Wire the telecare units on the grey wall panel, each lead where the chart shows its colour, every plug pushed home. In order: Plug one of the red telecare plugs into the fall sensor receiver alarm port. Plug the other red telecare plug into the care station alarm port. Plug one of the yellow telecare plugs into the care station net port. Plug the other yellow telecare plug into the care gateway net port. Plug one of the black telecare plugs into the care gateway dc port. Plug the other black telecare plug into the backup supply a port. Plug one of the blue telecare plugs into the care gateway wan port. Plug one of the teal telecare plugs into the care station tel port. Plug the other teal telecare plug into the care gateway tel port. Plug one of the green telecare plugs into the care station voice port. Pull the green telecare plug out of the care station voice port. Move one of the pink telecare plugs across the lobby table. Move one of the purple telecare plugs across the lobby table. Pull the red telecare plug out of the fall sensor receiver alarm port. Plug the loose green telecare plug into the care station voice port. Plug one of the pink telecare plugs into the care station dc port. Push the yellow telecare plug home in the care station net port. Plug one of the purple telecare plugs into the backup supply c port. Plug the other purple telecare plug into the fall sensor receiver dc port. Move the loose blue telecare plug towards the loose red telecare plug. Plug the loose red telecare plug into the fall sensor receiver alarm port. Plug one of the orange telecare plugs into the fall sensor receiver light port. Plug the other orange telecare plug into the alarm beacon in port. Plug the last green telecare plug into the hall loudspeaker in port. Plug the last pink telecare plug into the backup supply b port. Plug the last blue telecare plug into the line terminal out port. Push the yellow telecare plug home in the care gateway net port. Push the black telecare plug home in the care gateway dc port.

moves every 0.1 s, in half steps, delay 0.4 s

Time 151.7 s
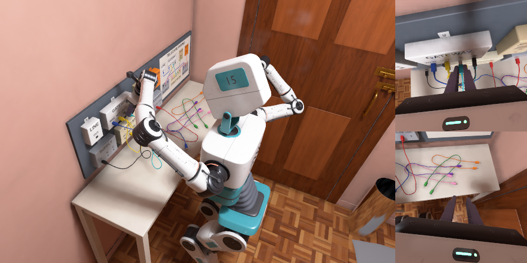C541 R570722608462587532565501576031e645713559 L427709521458588519541500591014e465660434

L493500503
hold
hold
hold
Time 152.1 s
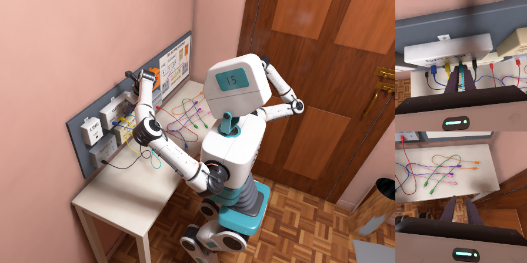C541 R570721608461587532565501576031e645713559 L425709521458589519541500591014e464661435

hold
L489500506
L482500509
L478500510
L473500511
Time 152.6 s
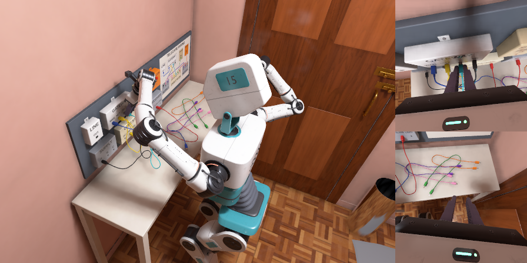C541 R570721608461587532565501576031e645713559 L425709521458589519541500591014e464661435

L476500510
hold
hold
hold
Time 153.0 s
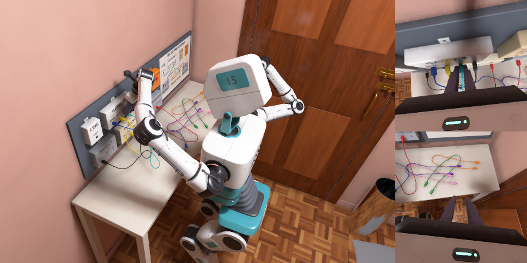C541 R570721608461587532565501576031e645713559 L424709522459589518541501591014e464662437

hold
L493500503
L502498498
L504498499
L504498499
